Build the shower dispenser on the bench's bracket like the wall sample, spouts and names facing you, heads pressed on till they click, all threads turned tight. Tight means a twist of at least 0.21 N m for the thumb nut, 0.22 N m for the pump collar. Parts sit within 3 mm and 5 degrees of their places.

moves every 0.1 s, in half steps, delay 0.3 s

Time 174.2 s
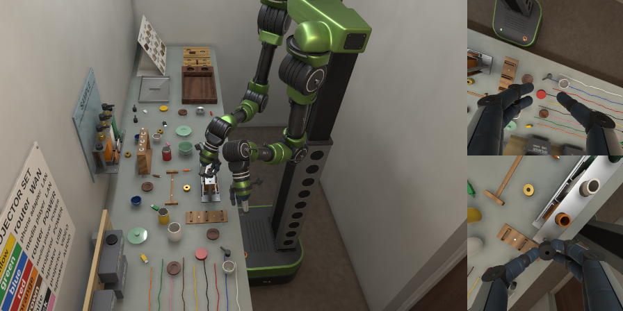C544 R490778502505600506565492575017t500484644i512517646m488518646e540736586 L520756441500600500536500407036t500527645i512474647m488474647e575738505

R501524503
R503534504
R503538504
R503536504
R502530501
R502520501
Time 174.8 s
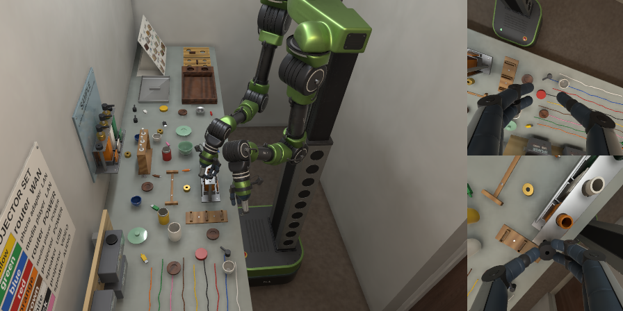C544 R490782502505600506565492575017t500484644i512517646m488518646e541736587 L520756441500600500536500407036t500527645i512474647m488474647e575738505

R502510501
hold
hold
R502502505500548500500
R501502507500596500500
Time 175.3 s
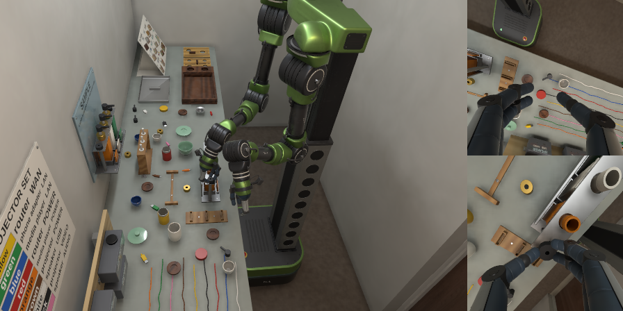C544 R490786502505600506565492575017t500484644i512517646m488518646e541736587 L520756441500600500536500407036t500527645i512474647m488474647e575738505

R502502510500636500500
R502502510500652500500
R504502509499660502500
R504502509501662503500m500480491
R505502507501662503500
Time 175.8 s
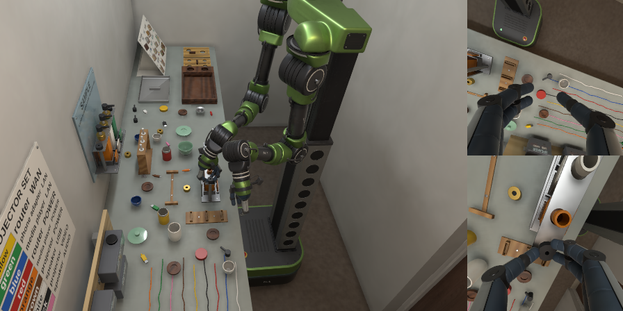C544 R490786503509600503593491537017t500483644i512517646m488518646e540735584 L520756441500600500536500407036t500527645i512474647m488474647e575738505

R505502507503654504500t500516494i500486495m500484494
R505500503506614506500t500506498i500495498m500495498
R505500498508558506500t500499500i500501500m500501500
R504500497509482505500t500498500i500502500m500502500
R503500499505418503500t500498500i500503500m500503500
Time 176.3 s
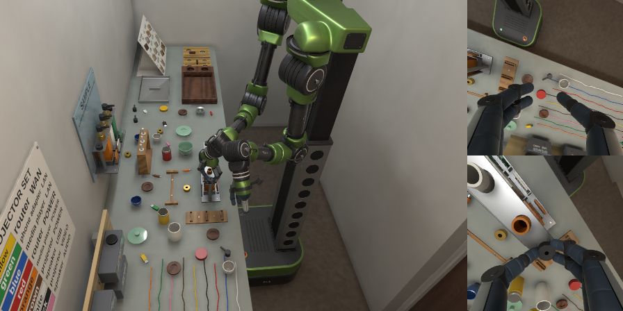C544 R490786503505600493573492432018t500482644i512517646m488518646e537731573 L520756441500600500536500407036t500527645i512474647m488474647e575738505

R502500501502374501500t500498500m500503500
R502498501501354503500
R502498501499346502500
R499496502499344502500t500501499
R499498502499344502500
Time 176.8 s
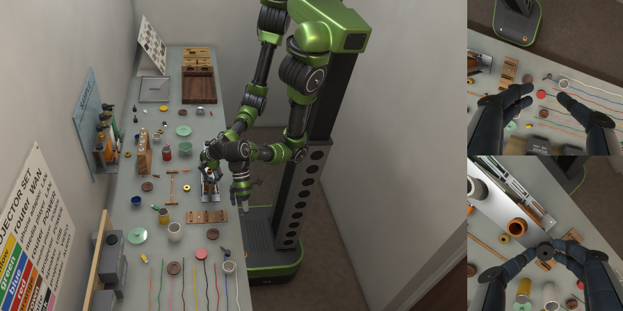C544 R491787503505600498592495461026t500478644i512520646m488521646e539733577 L520756441500600500536500407036t500527645i512474647m488474647e575738505

R500496500496350503500t500498501i500498501m500498501
R500498500495392504500t500497502i500497501m500497501
R500498500495446504500t500497501m500496500
R501500503498520504500t500499500i500499500m500498500
R503500504500582500500t500509497i500494498m500494498
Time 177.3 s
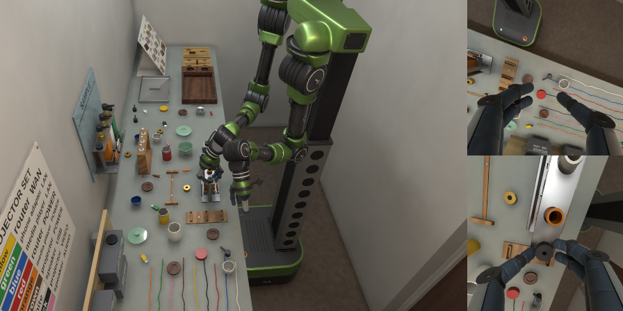C544 R491787502504600504576494565028t500475645i512519647m488521647e542736588 L520756441500600500536500407036t500527645i512474647m488474647e575738505

R503500504498624499500t500503500i500498500m500497500
R501498503499644502500t500503501
R501498503499652502500t500509497i500494498m500494498
R501498503501654503500t500522490i500484493m500484493
R500496500501656503500t500529485i500479490m500478490
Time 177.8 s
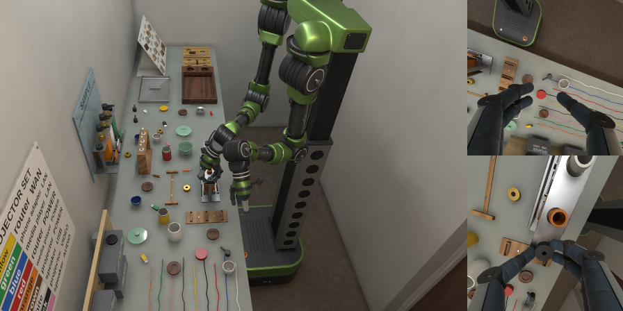C544 R491787503505600502594494535022t500477645i512516646m488516646e542735585 L520756441500600500536500407036t500527645i512474647m488474647e575738505

R500494500501648503500t500520491i500485494m500485494
R501494503501608503500t500506499i500496499m500495499
R499494502501554503500t500498501i500502500m500501500
R499494502502480501500t500496501i500503500m500502500
R499496502502418501500t500496500i500503500m500503500
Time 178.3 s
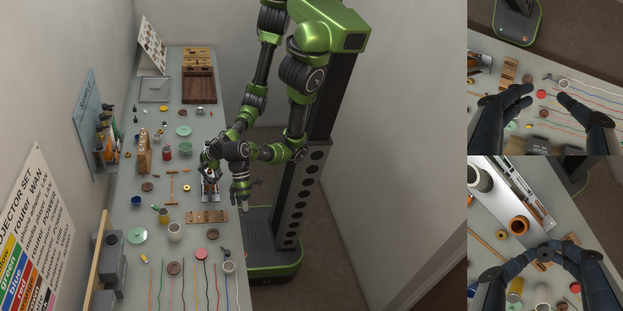C544 R491787503504600496578495438018t500480644i512514645m488515646e537731572 L520756441500600500536500407036t500527645i512474647m488474647e575738505

R499496502500376500500t500496500i500502500
R501498503500356500500t500498500m500502500
R501498503500348500500t500501500i500505500m500504500
R501498503499346502500m500504500
R500498500498346504500m500504500
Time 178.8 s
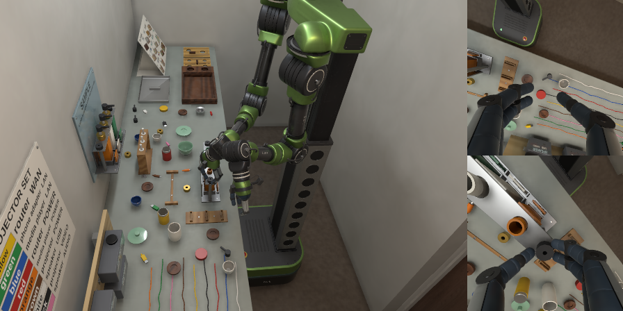C544 R491787502505600498593495463027t500474645i512518646m488519646e539733578 L520756441500600500536500407036t500527645i512474647m488474647e575738505

R500498500496354503500t500502501i500497501m500496501
R498496499495394504500t500503501m500496501
R500496500496446503500t500504500i500496500m500495500
R501498503496520503500t500505500i500496500m500496500
R504500505497582501500t500501500i500499500m500498500
